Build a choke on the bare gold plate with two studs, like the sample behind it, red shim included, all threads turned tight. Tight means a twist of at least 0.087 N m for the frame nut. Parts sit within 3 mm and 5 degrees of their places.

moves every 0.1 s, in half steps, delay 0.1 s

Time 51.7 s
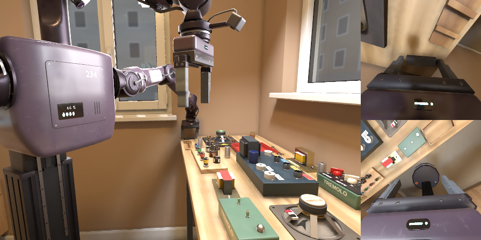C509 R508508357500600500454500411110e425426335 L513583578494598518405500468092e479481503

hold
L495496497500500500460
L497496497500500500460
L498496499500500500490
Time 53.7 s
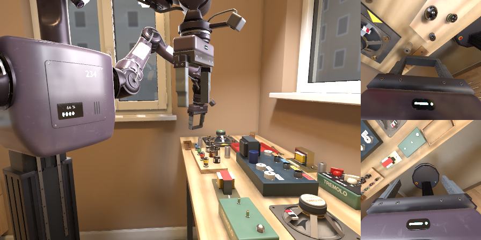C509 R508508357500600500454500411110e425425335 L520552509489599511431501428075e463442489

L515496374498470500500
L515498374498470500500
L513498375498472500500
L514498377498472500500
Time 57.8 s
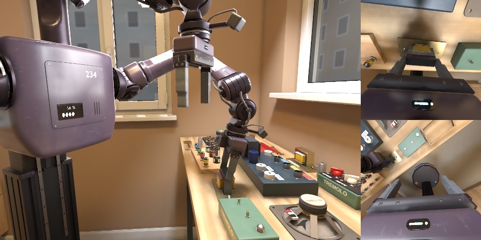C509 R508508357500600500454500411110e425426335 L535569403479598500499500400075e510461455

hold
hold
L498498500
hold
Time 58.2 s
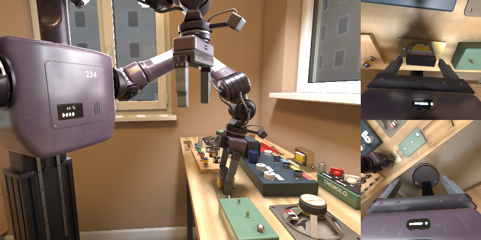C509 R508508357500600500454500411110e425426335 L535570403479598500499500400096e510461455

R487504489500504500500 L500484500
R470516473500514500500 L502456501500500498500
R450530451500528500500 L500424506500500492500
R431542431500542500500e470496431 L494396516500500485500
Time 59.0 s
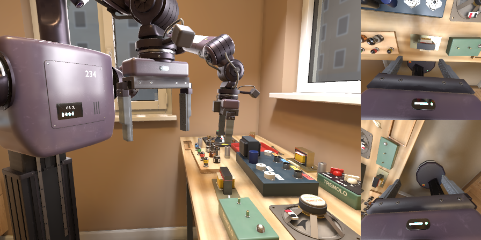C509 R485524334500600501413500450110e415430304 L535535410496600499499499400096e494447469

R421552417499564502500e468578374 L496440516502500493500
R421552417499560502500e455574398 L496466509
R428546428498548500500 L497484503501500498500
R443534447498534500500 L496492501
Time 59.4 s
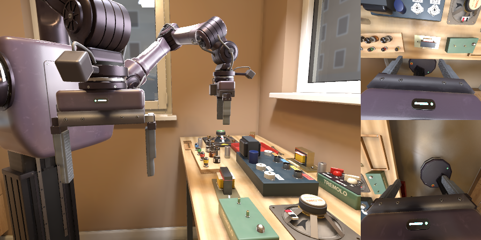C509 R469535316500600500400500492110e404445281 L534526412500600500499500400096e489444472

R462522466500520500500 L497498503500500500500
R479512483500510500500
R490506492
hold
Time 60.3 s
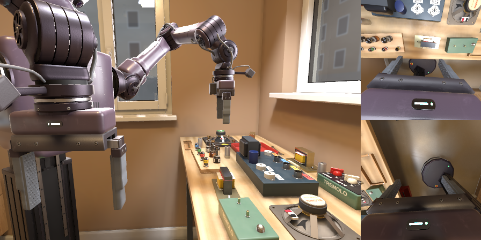C509 R463539311500600500400500502110e399448277 L534526412500600500499500400096e489444472

R496498499
R496498499500500500500
hold
hold
hold
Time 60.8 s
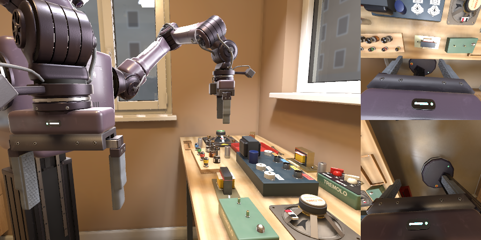C509 R463538311500600500400500503110e399448277 L534526412500600500499500400096e489444472

L499498502
L501496504498498499500
L504492507493496498500
L504490509491494498500
L507490511491492498500
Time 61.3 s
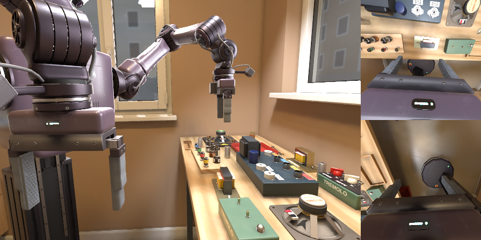C509 R463538311500600500400500503110e399448277 L536525414501600495502495400096e488445475

L509488512489492497500e489506521
L512486514487492497500e482508527
L510486514485490498500e483514531
L510486514483488496500e482520536
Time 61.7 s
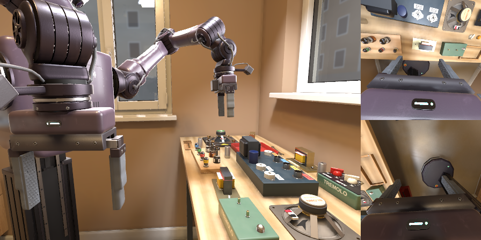C509 R463539311500600500400500503110e399449277 L538523416503599487508486401096e485448482

L512486514479488497500e481524540
L511486512477490498500e481530540
L512486507474490496500e483536539
L511486501472490497500e483540539
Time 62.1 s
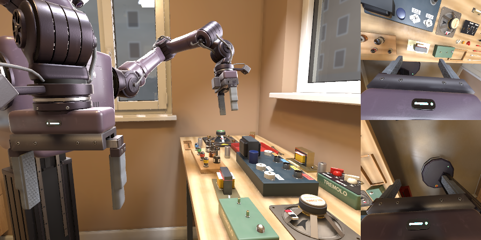C509 R463538311500600500400500503110e399449277 L541520418507595470516469406096e480455491

L509486496470492497500e487546536
L508488490470492497500e490552534
L507486480468494498500e495558530
L505484470465498499500e497562528
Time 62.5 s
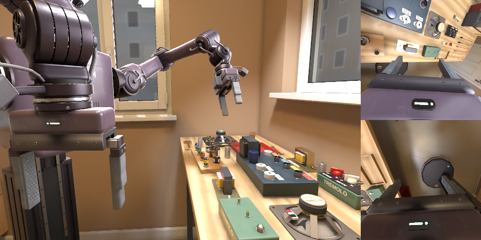C509 R463538311500600500400500503110e399449277 L544517416511585449520448417096e477467500

L502482460463500499500e502566522
L497482449462498504500e512574514
L493486432460494514500
L484496413457488534500e537586492
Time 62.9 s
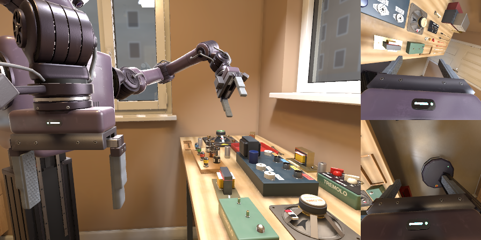C509 R463538311500600500400500503110e399448277 L544514405509567426525427437096e479483503

L476504399460484552500e544588480
L472506398466484562500e551584466
L466508401474490569500e555576455
L456508400484496572500e562564443
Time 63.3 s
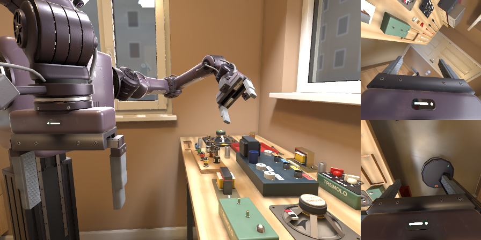C509 R463538311500600500400500503110e399448277 L539516383492546411564434460096e490501497

L445502390493502570500e568548429
L436502388504508565500e570532418
L432504398513512559500e565514415
L429506409522512552500e559498415
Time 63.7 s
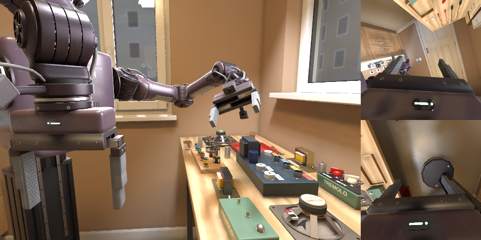C509 R463538311500600500400500503110e399448277 L527517359467537413586473456096e505508480

L425510416530512546500e554484412
L422512423537512540500e551466408
L425516433541510533500e544456408
L432520443546508525500e532446409
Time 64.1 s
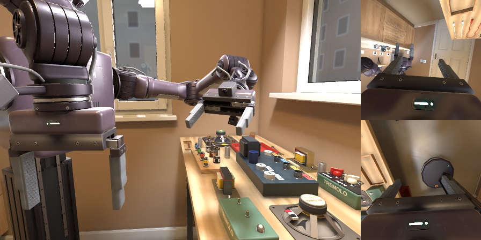C509 R463538311500600500400500503110e399448277 L511520341447545428584514447096e516502461

L439526454550504518500e526440409
L447528464552498511500e517432415
R499498502 L459530476555494504500e508426417
L471530485554490501500e498426422
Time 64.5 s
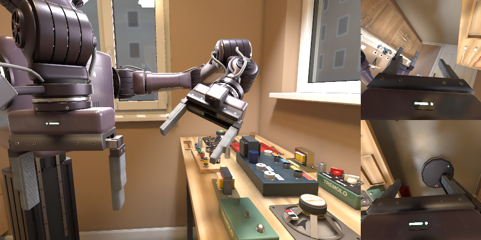C509 R463539311500600500400500503110e399448277 L499527332442566452581544462096e519487442

L486530493552484495500e487422427
L500526500550480487500e481422435
L512520505545476484500e474426439
L523516509543474483500e469430444
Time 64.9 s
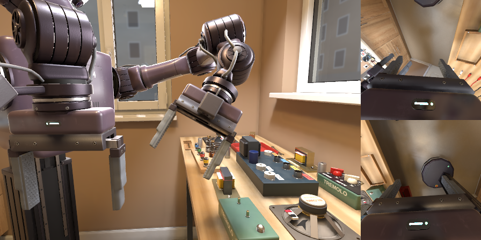C509 R463538311500600500400500503110e399448277 L499532331453583470588547489096e516471428

L532510512538472480500e464434449
L537502515533472477500e462440456
L542496518529470476500e461446460
L542490518525472477500e462452464
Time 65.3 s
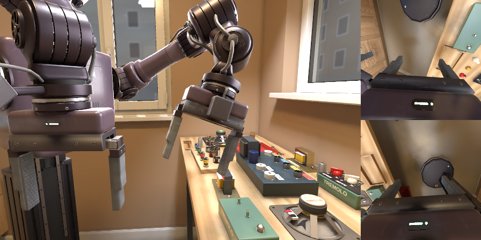C509 R463539311500600500400500503110e399449277 L507534334472595485593531520096e508457419

L542484518521474478500e462458466
L539482517517474479500e464464472
L537482515513476480500e467470475
L531482515510480483500e470474479
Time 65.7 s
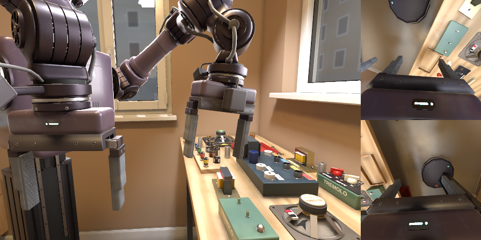C509 R463539311500600500400500503110e399448277 L517530337489599495590512542096e500448414

L526482514509484485500e475480482
L521482511505486488500e481486484
L515486509504490491500
L508492508503494495500
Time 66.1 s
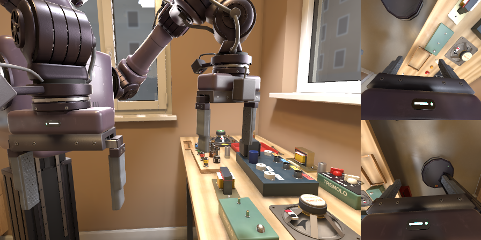C509 R463538311500600500400500503110e399448277 L522527339498600500586502552096e496444411

L501496506501498498500
hold
L499500502
hold
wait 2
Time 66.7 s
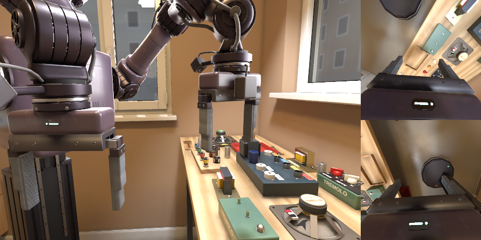C509 R463538311500600500400500503110e399448277 L522526339499600500585500552096e495444411

hold
L500500506
hold
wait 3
B501506504
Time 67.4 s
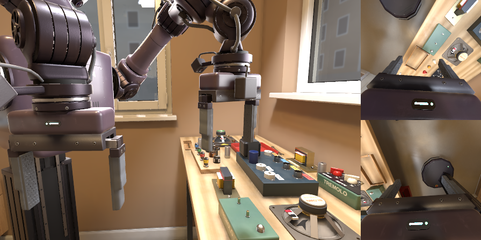C509 R463538311500600500400500503110e399448277 L522526340499600500585500552096e496444411

B503514511
B506524519
L505500513 B507532525
B509540531
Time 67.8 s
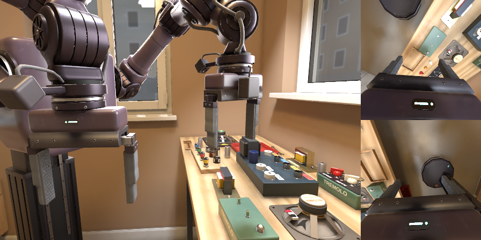C509 R471539319500600501400500499110e412448285 L529526350500600501583500556096e501444424

B510547536
B511553541
B511558545
B512562549
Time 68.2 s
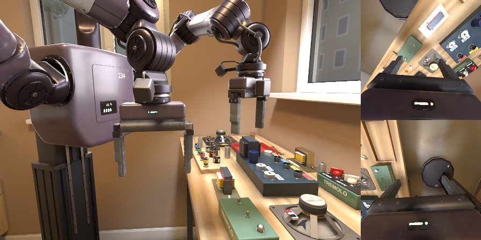C509 R493539345500600501401500487110e439448305 L547527383499600500576500565096e511444454

B513565551
B513567552
B513567552
B513566552
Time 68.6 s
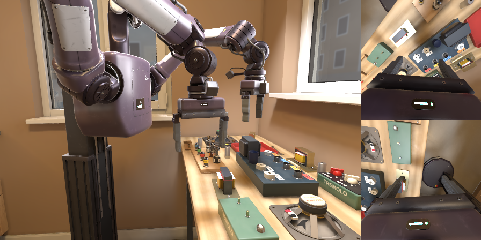C509 R518539383499600500404499471110e471448336 L565527429499600500565500576096e518444495

B513564550
B512562548
B511557545
B510552541
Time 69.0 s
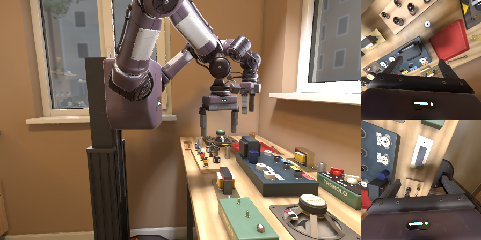C509 R535538424499600500410500457110e495448369 L575527476499600500553500585096e519444533

B509546536
B508539530
L497498497 B507531524
B506523518
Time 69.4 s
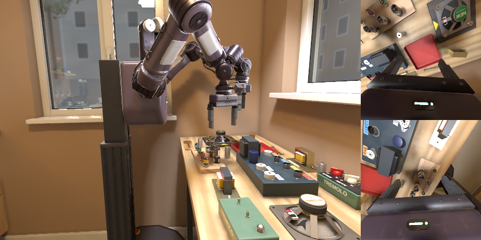C509 R543538454499600500415499448110e509448392 L577526510499600500543501590096e516444558

B504514511
hold
hold
hold
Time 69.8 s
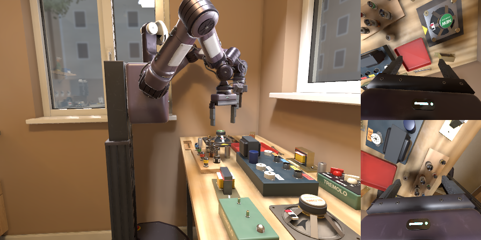C509 R545538462499600500416499446110e511448397 L578527519499600500541501591096e515444562

hold
hold
hold
L511512518
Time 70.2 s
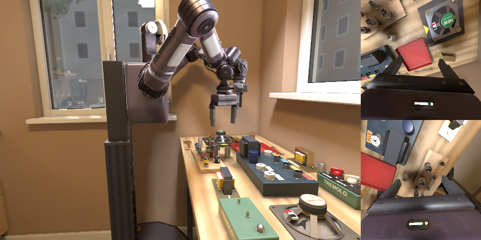C509 R545539460499600500416500446110e511448397 L578526518499600500541500591096e515444562

L525528533500500498500
L542544549499500496500
L551556563497500495500
L559562569496500493500e530552529
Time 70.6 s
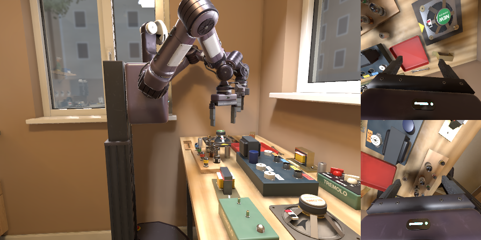C509 R545538460500600500416500446110e511448397 L585534526501600499541500591096e519450566

L560564571496500493500e535566530
L560564571498498492500e534570526
L559566569498498492500e531570517
L556568564498500492500e529572509
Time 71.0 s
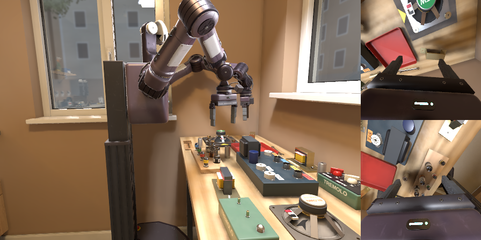C509 R545538461500600500416500446110e511448397 L601550543506600497540500592096e526464572

L550568557499500494500e525572500
L533560539499500496500e519562495
L515548519e514550492
L503530505500500498500
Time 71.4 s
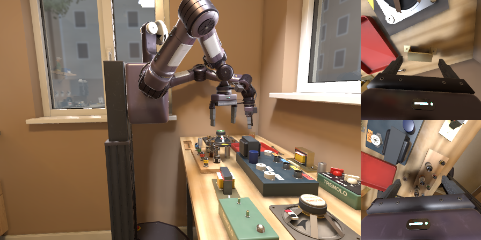C509 R546539461499600500416500446110e511448397 L608563552509600496540500591096e530477573

L500514500
L498504499
hold
hold
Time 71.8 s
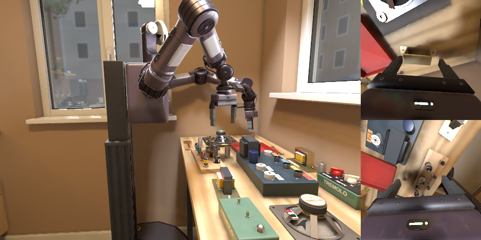C509 R545538461500600500416500446110e511448397 L609566552509599496541500591096e530478573

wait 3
L496498499
hold
hold
L496498501
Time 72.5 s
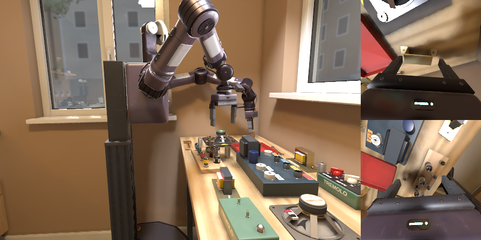C509 R545538461499600500416500446110e511448397 L609566552509599496541500591096e530478573

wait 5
L498514492
L500528485
L501536487
L501534496
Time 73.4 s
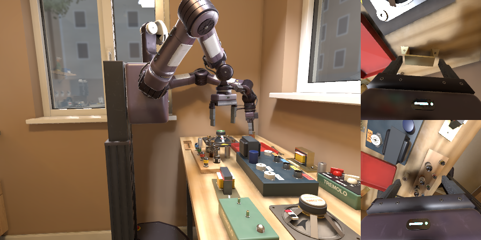C509 R545538461500600500416500446110e511448397 L610570550509599496540500591096e532482570

L500526500
L498514500
hold
L496500501
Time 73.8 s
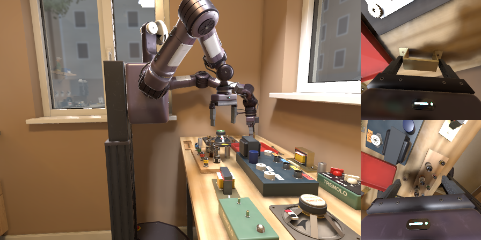C509 R545538461499600500416500446110e511448397 L610576549509599496541500591096e532484569

hold
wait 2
R498498500500500500496 L496498501500500498496
hold
hold
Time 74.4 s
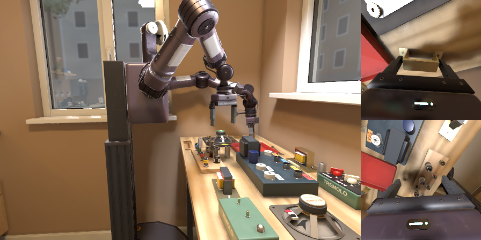C509 R545538461499600500416500446110e511448397 L610575549510599495541500591094e532484570

L496498501500500500496
L496500501500500500496
R496500501500500500496 L496500501500500500496
L496498501500500500496
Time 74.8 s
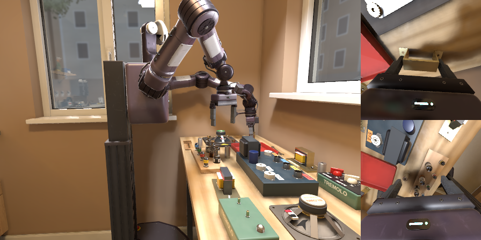C509 R545538461499600500416500446102e511448397 L610576549510599495541500591086e532484570

R498498500500500500496 L496498501500500500496
R498498500 L496498501500500500496
R498498500500500500496 L496500501500500500496
hold
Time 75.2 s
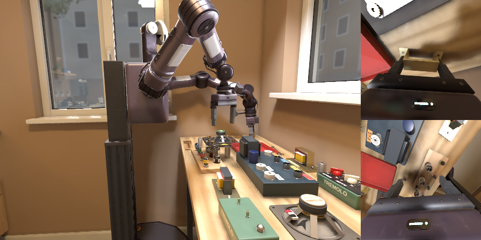C509 R545538461499600500416500446094e511448397 L610575549510599496541500591081e532484570

R497498503500500500496 L496498501500500500496
hold
R498500500500500498496
hold
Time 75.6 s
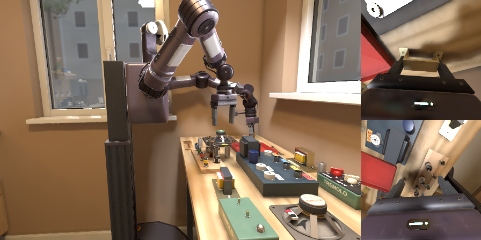C509 R545538461499600500416500446086e511448397 L610575549510599496541500591081e532484570

R498498500500500500496
hold
R496498501500500500496
hold
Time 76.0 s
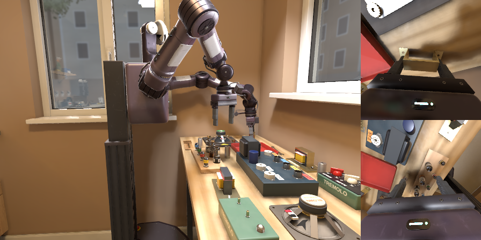C509 R545538461499600500416500446078e511448396 L610575549510599496541500591081e532484570

R498498500500500500496
hold
R496500501500500500496
hold
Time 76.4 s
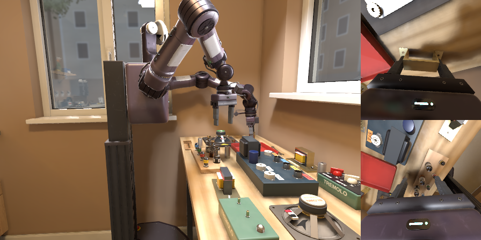C509 R545538461499600500416500446070e511449396 L610575549510599496541500591081e532484570

R499498502500500500496
hold
R498498500500500500496
hold
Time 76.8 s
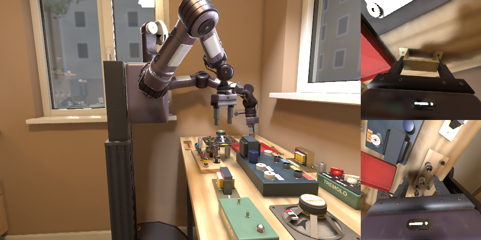C509 R545538461499600500416500446062e511449397 L610575549510599496541500591081e532484570

R496498501500500498496
hold
R498498500500500500496
R498500500
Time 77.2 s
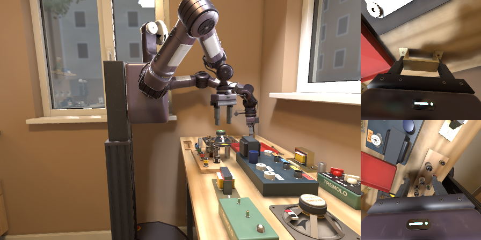C509 R545538461500600500416500446054e511448396 L610575549510599496541500591081e532484570

R498500500500500500496
hold
R496498501500500500496
hold
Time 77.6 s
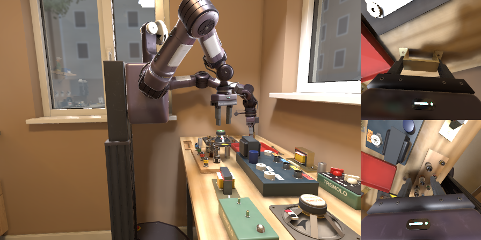C509 R545538461500600500416500446046e511449396 L610575549510599496541500591081e532484570

R498498500500500500496
hold
R498498500500500500496
hold
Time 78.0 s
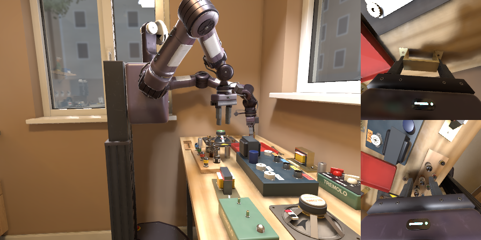C509 R545538461499600500416500446038e511449396 L610575549510599496541500591081e532484570

R497500503500500500496
hold
hold
R491498513500510498500 L492486500
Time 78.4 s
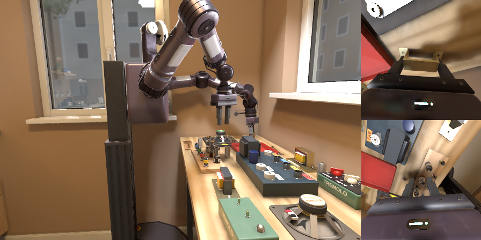C509 R545539461499600500416500446034e511449396 L610575549510599496541500591081e532484570

R478500537500530498500 L487460497500502500500
R464500561498552500500 L476432494500504502500
R454500578500572500497 L461412485503508503500
R452502585500584500500e539486562 L449400480503512505500
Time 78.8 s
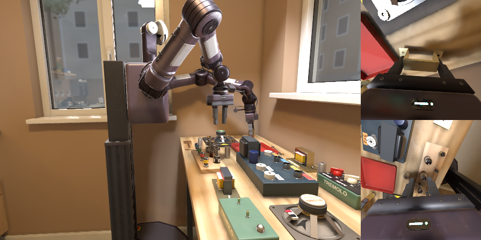C509 R540539470500600500404500472034e517447404 L607565548509600496543500590081e530476574

R453504580500592500500e538488567 L444394475503516505500e476430504
R456502577502594500500e539496564 L442392474503516505500e474428496
R457502573502594500500e537502563 L440392474504516507500e469422485
R458504571500594500500e536504567 L439394472502516508500e462416475
